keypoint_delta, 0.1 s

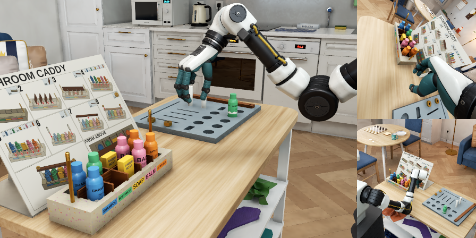R 43 261 965, -2 100 -1, -89 -2 -46, 33, tips 15 23 125, 24 70 125, 6 71 125, -10 40 66, -21 39 60. Base. Camera 429, 0 32 95, 100 1 0

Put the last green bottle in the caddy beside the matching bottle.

R531503551502500497501500500t500500500i500501500m500500500r500500500l500500500 B500500500
